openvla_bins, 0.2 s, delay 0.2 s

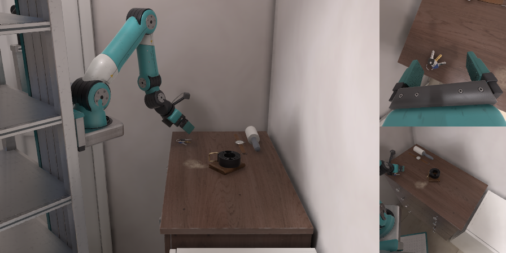R -25 -5 1732, 61 55 57, 50 29 -81, 94. Camera 683, -1 -94 -34

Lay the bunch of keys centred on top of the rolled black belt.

125 129 132 128 126 127 255
